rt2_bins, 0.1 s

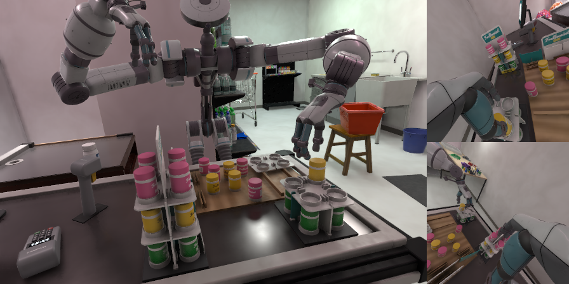R 599 -301 489, 0 0 -100, 91 41 0, 119, tips 21 -14 152, 30 130 154, 6 130 155. L 811 161 199, -1 -2 -100, -45 89 -2, 54, tips 21 -21 153, 30 -95 154, 5 -95 154. Camera 1427 -242 469, -93 17 -31, 20 98 -7

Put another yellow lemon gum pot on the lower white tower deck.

0 128 128 128 128 128 128 0 128 128 128 128 128 128 128 128 128 114 112 124 128 128 120 140 128 128 128 128 128 128 128 128 128
